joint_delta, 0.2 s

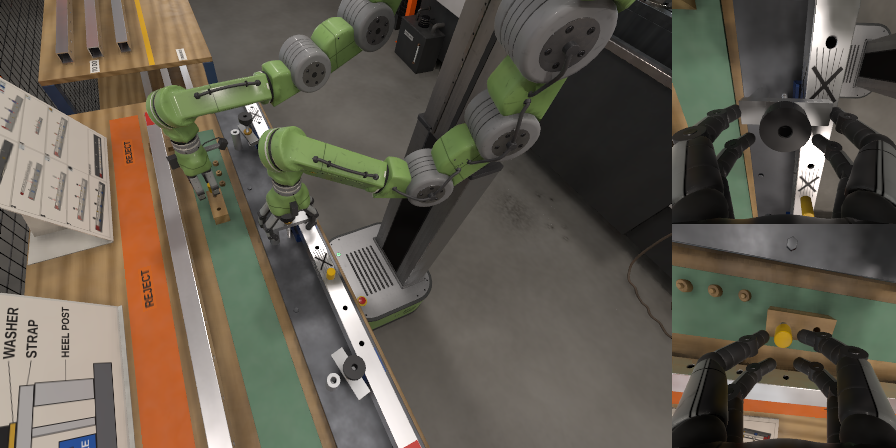R joints -7 22 33 38 37 -113 -57, 605 -135 61, 0 0 -100, -18 98 0, 30, tips 19 -23 146, 18 23 146, -18 19 146, -18 -18 146. L joints -19 -6 27 91 121 146 140, 436 75 82, 0 0 -100, -100 0 0, 96, tips 18 57 147, 18 -54 147, -18 -43 147, -18 43 147. Torso joints 843. Base. Camera 560 504 752, -29 -48 -83, -91 41 8

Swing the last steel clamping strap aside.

R500483543518534436535499t500501500i500500500m500503500r500496500 L500498506496499501476484t500488500i500522499m500513499r500488499 B500500500
